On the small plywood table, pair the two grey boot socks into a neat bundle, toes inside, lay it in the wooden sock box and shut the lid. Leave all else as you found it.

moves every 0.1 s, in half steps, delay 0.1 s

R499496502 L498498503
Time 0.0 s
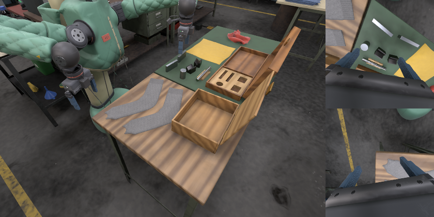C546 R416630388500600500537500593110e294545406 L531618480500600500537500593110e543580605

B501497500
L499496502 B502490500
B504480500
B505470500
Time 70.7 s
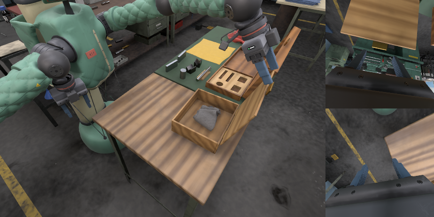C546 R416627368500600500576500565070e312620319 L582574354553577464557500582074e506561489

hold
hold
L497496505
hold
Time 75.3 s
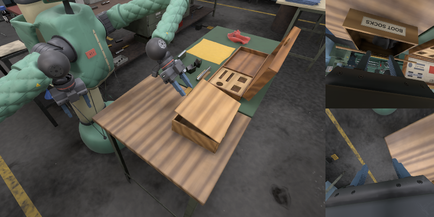C546 R416627368500600500576500565070e312620319 L527623391560568458557500582050e525561535

L490556508499500497500
L493552508
L495536504
L498520503
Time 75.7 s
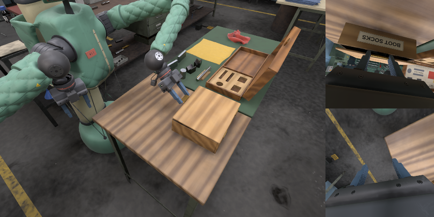C546 R416627368500600500576500565070e312620319 L526635392561567458557500582050e527567533

hold
hold
hold
L498498503500500500525
hold
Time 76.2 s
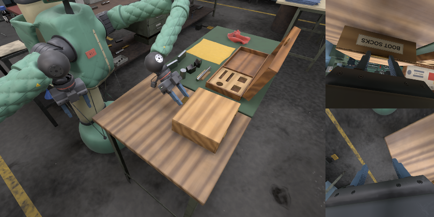C546 R416627368500600500576500565070e312620319 L526637392561567458557500582050e527568533

hold
L499496502
hold
hold
L492488507
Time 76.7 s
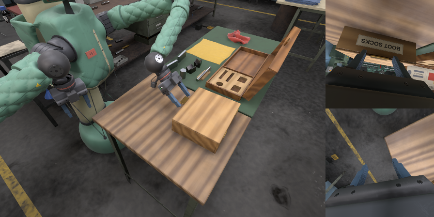C546 R416627368500600500576500565070e312620319 L526637392561567458557500582075e527568533

L479472516e495486501
L470452524e492472509
L466438526e490466513
L469430526e488466512
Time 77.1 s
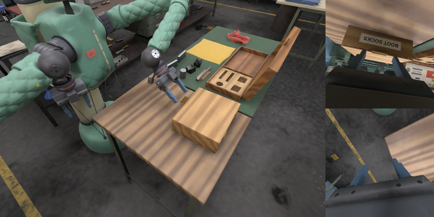C546 R416627368500600500576500565070e312620319 L522631395561567458557500582075e526565535

L472430521e488468512
L477430516e488468509
L480436514e489472507
L487452511e492482502
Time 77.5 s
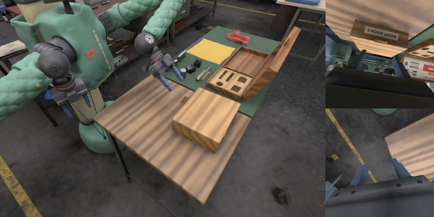C546 R416627368500600500576500565070e312620319 L516617399561567458557500582075e524557539

L493476508
L498492503
hold
hold
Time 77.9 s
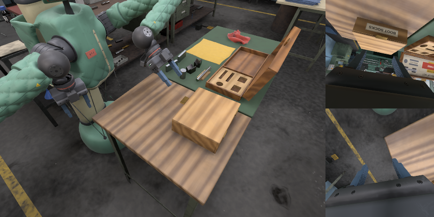C546 R416627368500600500576500565070e312620319 L515613400561567458557500582075e522553540

hold
hold
hold
hold
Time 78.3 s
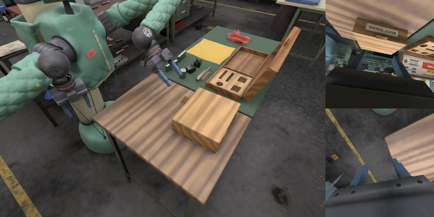C546 R416627368500600500576500565070e312620319 L515613400561567458557500582075e522553540

hold
hold
hold
hold
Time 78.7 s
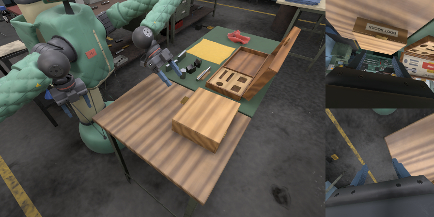C546 R416627368500600500576500565070e312620319 L515613400561567458557500582075e522553540

done
